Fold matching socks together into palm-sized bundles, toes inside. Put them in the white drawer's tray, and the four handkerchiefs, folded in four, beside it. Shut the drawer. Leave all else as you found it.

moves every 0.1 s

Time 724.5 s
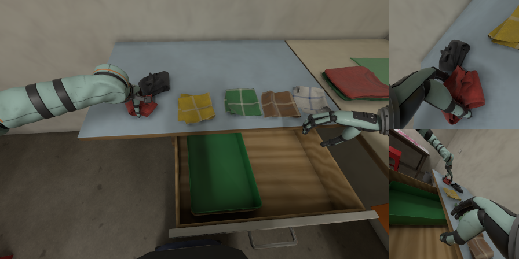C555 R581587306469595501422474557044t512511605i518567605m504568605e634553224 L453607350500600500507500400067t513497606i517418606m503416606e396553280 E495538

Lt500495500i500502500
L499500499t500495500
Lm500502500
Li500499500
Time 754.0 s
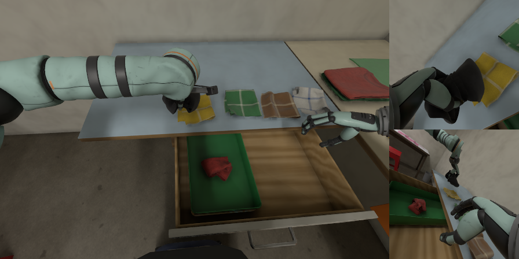C555 R581588306469595501422474557044t512511605i518567605m504568605e634553225 L490590336500600500522500402013t514474604i517450605m504446604e423541293 E495538

L521500467497507500500
L522500466498507500500
L522501466498507499500
L522501466497507499500
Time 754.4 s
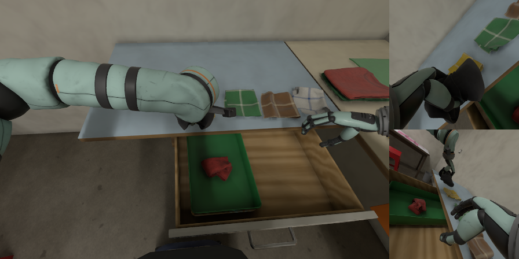C555 R581588306469595501422474557044t512511605i518567605m504568605e634553225 L500591322500600497511497401013t514474604i517450605m504446604e428539294 E495538

L520502466497506500500
L520502467498506500500m500501500
L518503469498507500500
L517503471498507500500
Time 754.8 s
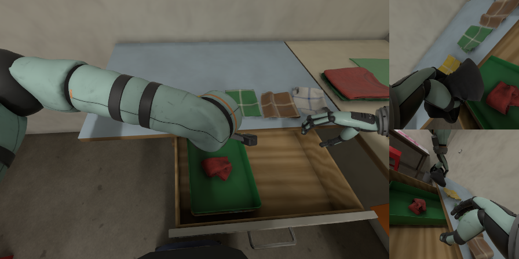C555 R581588307469595501422474557044t512511605i518567605m504568605e634553225 L509593308499600494501494400013t514474604i517450605m504446604e435538295 E495538

L515504472498506499500
L512504474498505499500i500506499
L509506478498504500500t499494499
L508509479498504500500
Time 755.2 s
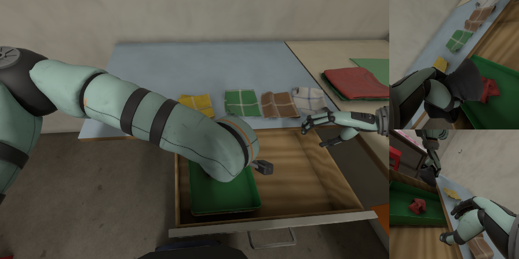C555 R581588307469595501422474557044t512511605i518567605m504568605e634553225 L515596297499600491494491401013t514474604i518450605m504446604e442538295 E495538

L508514480499504500500
L506518481t499495499i500505499
L505522482499502500500t499496499i500504499m500501500
L505524484499503499500t499497499i500503499
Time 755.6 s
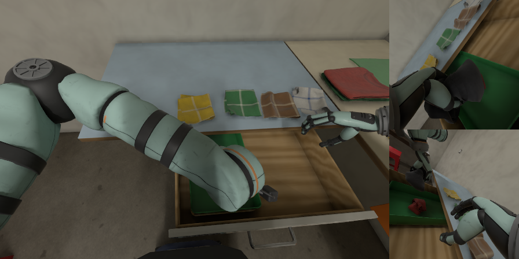C555 R581588307469595501422474557044t512511605i518567605m504568605e634553225 L518604288498599490489490401014t514475604i518450606m504446605e448542295 E495538

L504524487t499498500e507525499
L502523489500502500500i500502499
L501521492
L500519496t499498499m500500501
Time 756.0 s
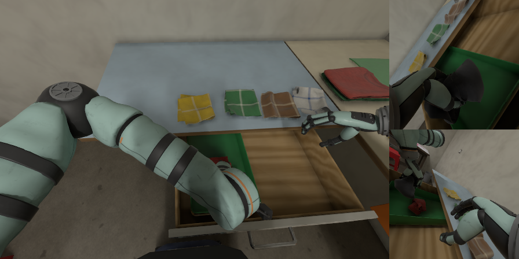C555 R581588306469595501422474557044t512511605i518567605m504568605e634553225 L519615284498599490487490401015t514476605i518450605m504447605e450551294 E495538

L500519497
L500518498
L500517498
L500516498
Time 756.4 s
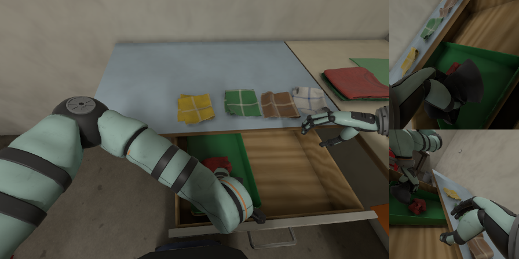C555 R581588307469595501422474557044t512511605i518567605m504568605e634553225 L520624283498599490487490401016t513477604i518450605m504446606e451558293 E495538

L499515498t500496499m500501499
L499513498i499503499
L499512498t500495499
L499511498t500495499i500504499
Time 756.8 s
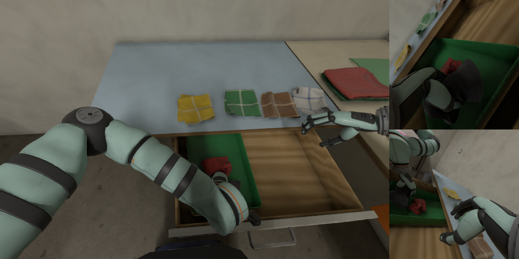C555 R581588307469595501422474557044t512511605i518567605m504568605e634553225 L520631283498599490487490401015t513476604i517450605m504447605e451563292 E495538

L500509499t500493499i500505499m500501500
L500508499
L499507499
L499504499t499496499i500504499
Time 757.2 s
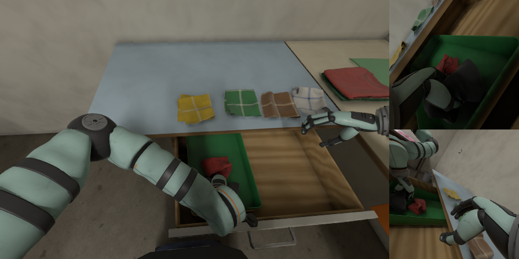C555 R581588307469595501422474557044t512511605i518567605m504568605e634553225 L520635283498599490487490401014t514475604i518450606m504447605e452566291 E495538

Li500503499
L499499499t499497499
Lt499498500
L499498499i500502500
Lm499500500
hold
L500498500
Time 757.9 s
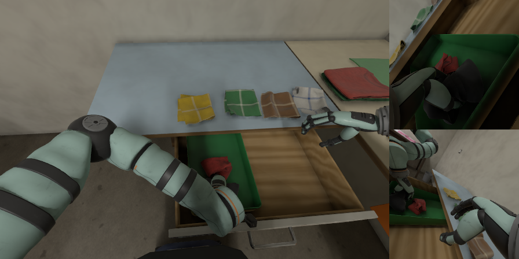C555 R581588307469595501422474557044t512511605i518567605m504568605e634553225 L520636283498599490487490401016t513476605i518449606m503447605e452567291 E495538

Lm500501500
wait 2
Lt500497499
Lt500499499i500499499m500499499
Lt500500499i500496499m500498499
Lt500501500i500495499m500497500
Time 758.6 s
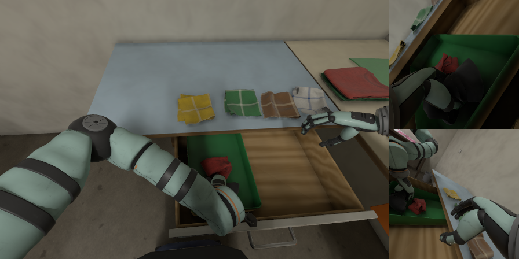C555 R581588307469595501422474557044t512511605i518567605m504568605e634553225 L520636283498599490487490401018t513477604i518448606m503446605e452567291 E495538

hold
Li499497500m501499500
Lt499502500i499495500m501497500
Lm500498500
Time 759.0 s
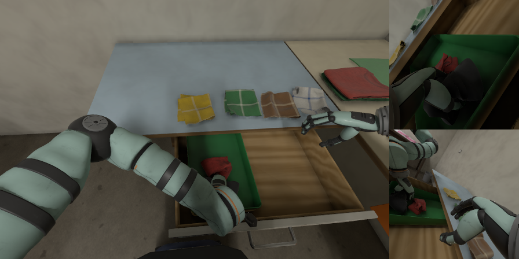C555 R581588307469595501422474557044t512511605i518567605m504568605e634553225 L520636283498599490486490401023t513479605i517442605m504443605e452567291 E495538

hold
Lt500501500
Lt500504500i500498500m500497500
L499499500i500499500
Lt500504500
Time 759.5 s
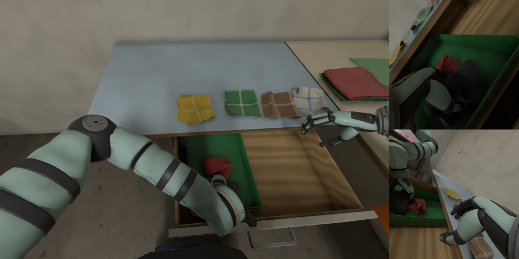C555 R581588307469595501422474557044t512511605i518567605m504568605e634553225 L520636283498599490486490401031t512483605i517438605m503439605e452567291 E495538

Lt500501500
Lt500502500i500498500m500497500
hold
Lm500498500
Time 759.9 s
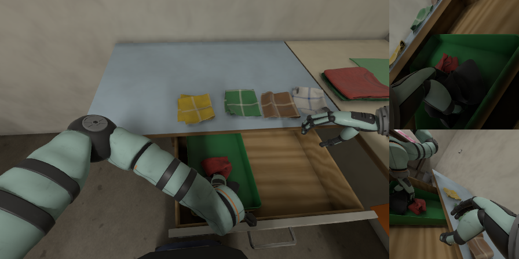C555 R581588307469595501422474557044t512511605i518567605m504568605e634553225 L520636283498599490486490401037t512485605i517436605m503436606e451567291 E495538

Lt501500500
Lt501502500i500497500m500497500
L500498500
Lt500502500m500498500
hold
Lt500503500i500497500m500497500
Lt500503500
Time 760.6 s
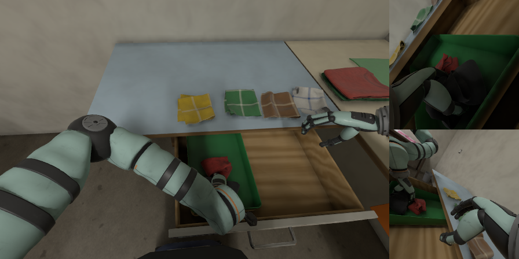C555 R581588307469595501422474557044t512511605i518567605m504568605e634553225 L520636283498599490486490401043t513488605i517432605m503432606e452567291 E495538

hold
hold
Lt500503500i500497500m500497500
L499498500t500503500
hold
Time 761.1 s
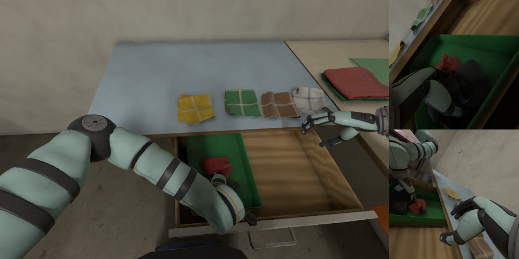C555 R581588307469595501422474557044t512511605i518567605m504568605e634553225 L520636284498599490486490401051t513492605i517429605m503429606e451567291 E495538

hold
Lt500503500i500497500m500497500
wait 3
Lt500504500i500497500m500497500
L499499500
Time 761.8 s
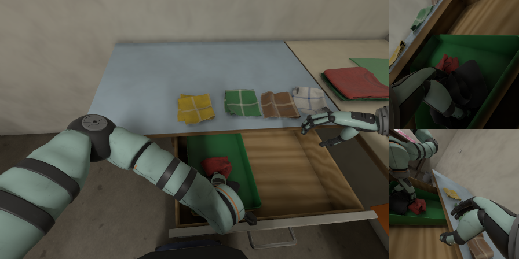C555 R581588307469595501422474557044t512511605i518567605m504568605e634553225 L520636284498599490486490401058t512496605i517425605m503425606e451566291 E495538

Lt500503500
hold
L500498499t500503500i500497500m500497500
hold
Lt500505500i500495500m500495500
